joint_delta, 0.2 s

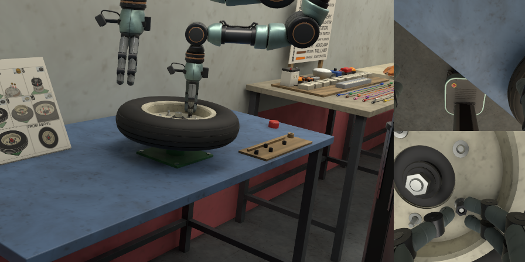R joints 12 10 75 10 -88 88, 482 -315 149, -1 0 -100, -1 -100 0, 10, tips 0 -14 146, 12 13 147, -12 13 147. L joints 49 -15 46 -10 -96 101, 637 90 314, 0 0 -100, 0 -100 0, 126, tips 0 75 145, 12 -74 147, -12 -74 147. Torso joints 939. Base. Camera 506 1303 528, -3 -96 -27, -100 1 9

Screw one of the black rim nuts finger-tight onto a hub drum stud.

R499502501503500206501t500500500i500499500m500499500 L500500499500500500500 B500500500
